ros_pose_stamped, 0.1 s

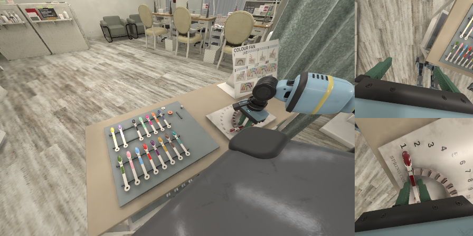R 296 -531 36, -2 -1 -100, 96 -27 -2, 24. L 423 287 301, 0 0 -100, 0 -100 0, 110. Base. Head -37 47. Camera 198 -48 485, 54 -41 -73, -61 -79 0
right_pose: {position: {x: 0.2962, y: -0.5310, z: 0.0355}, orientation: {x: -0.798, y: -0.602, z: 0.010, w: 0.004}}
right_gripper: {position: 0.0238}
left_pose: {position: {x: 0.4227, y: 0.2873, z: 0.3005}, orientation: {x: 1.000, y: 0.000, z: 0.001, w: 0.000}}
left_gripper: {position: 0.1100}
base: {forward: 0.0000, left: 0.0000, turn_left: 0.000}
head: {pan: -0.652, tilt: 0.820}

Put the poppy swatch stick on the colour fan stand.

right_pose: {position: {x: 0.2953, y: -0.5305, z: 0.0385}, orientation: {x: -0.798, y: -0.602, z: 0.009, w: 0.004}}
left_pose: {position: {x: 0.4226, y: 0.2873, z: 0.3006}, orientation: {x: 1.000, y: 0.000, z: 0.001, w: 0.000}}
base: {forward: -0.0001, left: 0.0002, turn_left: 0.000}
